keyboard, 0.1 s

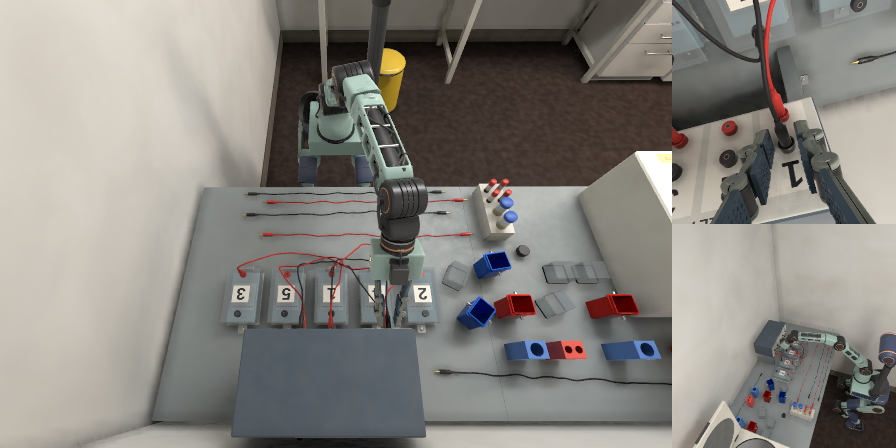R 112 680 107, 0 82 -58, 100 0 0, 24. Base. Camera 889, 0 90 44, 100 0 0

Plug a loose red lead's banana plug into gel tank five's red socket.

> r6 w4
